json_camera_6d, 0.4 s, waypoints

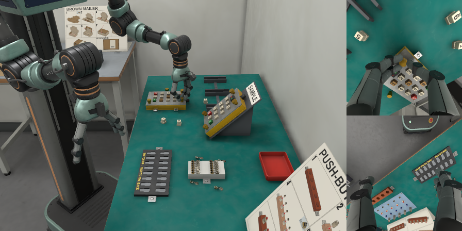R -199 73 791, 4 84 54, 61 -45 66, 126, tips 0 -75 146, 12 74 147, -12 74 147. L 36 -80 1291, 4 84 54, -76 37 -53, 8, tips 0 13 145, 12 -11 146, -12 -12 146. Base. Camera 679, -4 -84 -54
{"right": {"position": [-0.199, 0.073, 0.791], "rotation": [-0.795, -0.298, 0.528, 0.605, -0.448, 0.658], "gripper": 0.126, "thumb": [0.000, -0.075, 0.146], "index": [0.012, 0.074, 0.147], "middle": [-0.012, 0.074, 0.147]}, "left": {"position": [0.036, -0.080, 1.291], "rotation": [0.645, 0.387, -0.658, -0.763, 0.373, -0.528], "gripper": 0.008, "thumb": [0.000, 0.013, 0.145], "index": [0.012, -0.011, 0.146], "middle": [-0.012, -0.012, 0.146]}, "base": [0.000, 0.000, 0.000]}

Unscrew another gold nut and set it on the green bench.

{"right": {"position": [-0.199, 0.073, 0.791], "rotation": [-0.795, -0.298, 0.529, 0.605, -0.448, 0.658], "gripper": 0.126, "thumb": [0.000, -0.075, 0.146], "index": [0.012, 0.074, 0.147], "middle": [-0.012, 0.074, 0.147]}, "left": {"position": [0.038, -0.080, 1.291], "rotation": [0.996, -0.080, 0.038, 0.075, 0.535, -0.842], "gripper": 0.000, "thumb": [0.000, 0.007, 0.142], "index": [0.012, -0.007, 0.144], "middle": [-0.012, -0.005, 0.144]}, "base": [0.000, 0.000, 0.000]}
